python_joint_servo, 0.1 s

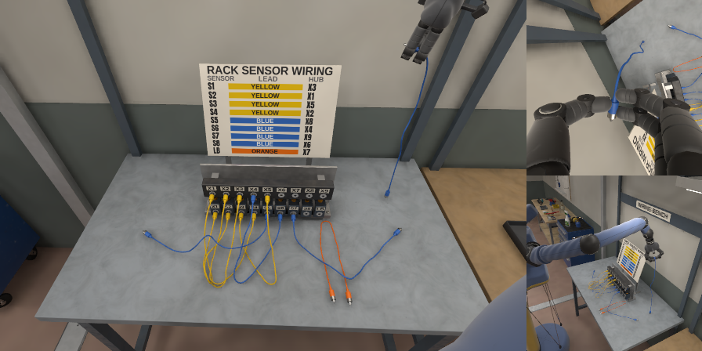R joints 135 54 -132 73 -71 17 -41, 914 -672 557, 40 -3 -92, -78 52 -36, 5, tips 0 -15 157, 15 11 159, -15 13 160. Torso joints 842. Base. Camera 157 -264 853, 72 -1 -70, -2 -100 0
arm.servo_j([2.361, 0.935, -2.300, 1.271, -1.241, 0.295, -0.716])
arm.gripper.move(0.005)
arm.move_thumb(0.000, -0.015, 0.157)
arm.move_index(0.015, 0.011, 0.159)
arm.move_middle(-0.015, 0.013, 0.160)
torso.move(0.842)
base.move(0.000, 0.000, 0.000)

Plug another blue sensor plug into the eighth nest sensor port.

arm.servo_j([2.362, 0.935, -2.299, 1.272, -1.242, 0.294, -0.715])
arm.gripper.move(0.000)
arm.move_thumb(0.000, -0.002, 0.149)
arm.move_index(0.015, 0.000, 0.153)
arm.move_middle(-0.015, 0.001, 0.153)
